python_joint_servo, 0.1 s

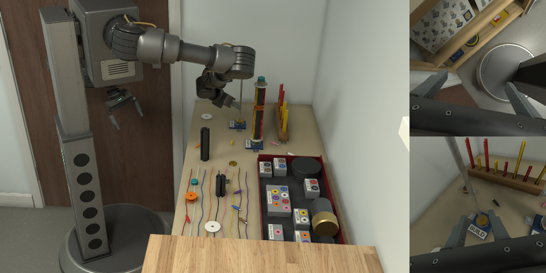R joints 78 18 -125 107 -18 -68 -46, 562 -77 889, 77 17 -62, 22 -98 0, 40. L joints -29 28 -68 136 55 -60 106, 134 106 807, 30 -34 -89, -95 -18 -25, 110. Torso joints 820. Base. Camera -273 -1612 1814, 35 77 -53, 91 -41 1
right.servo_j([1.366, 0.310, -2.190, 1.860, -0.310, -1.178, -0.800])
right.gripper.move(0.040)
left.servo_j([-0.506, 0.492, -1.179, 2.375, 0.964, -1.046, 1.847])
left.gripper.move(0.110)
torso.move(0.820)
base.move(0.000, 0.000, 0.000)

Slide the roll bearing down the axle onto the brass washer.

right.servo_j([1.348, 0.388, -2.001, 1.972, -0.572, -1.192, -0.734])
left.servo_j([-0.504, 0.494, -1.180, 2.375, 0.962, -1.046, 1.851])
